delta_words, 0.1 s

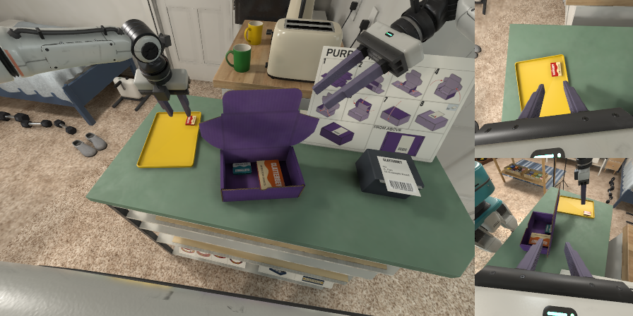R 210 269 404, -70 71 -12, -11 5 99, 55. L -193 405 511, 1 94 33, 100 -1 -1, 48. Base. Head 8 52. Camera 502, 0 79 62, 100 0 0

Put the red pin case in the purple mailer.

R right 0 tipaway 0 L right 9 down 11 away 35 tipaway 1 B500500500
